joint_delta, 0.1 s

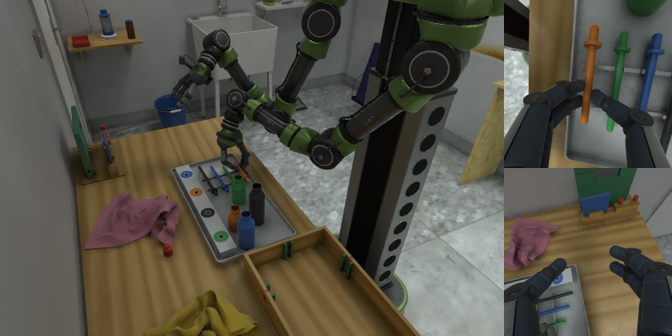R joints 37 14 133 61 -111 88, 526 -389 261, 69 -12 -71, -17 -99 0, 56, tips 0 -37 145, 12 36 147, -12 36 147. L joints -61 30 77 -34 -100 -132, 384 -215 42, -15 24 -96, 99 1 -15, 4, tips 0 10 144, 12 -11 146, -12 -10 146. Torso joints 569. Base. Camera 790 755 786, -35 -74 -58, -90 43 0

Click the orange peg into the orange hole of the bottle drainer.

R500500500500500500501t500500500i500500500m500500500 L508483575458493559496t500481490i500517492m500517492 B500500500
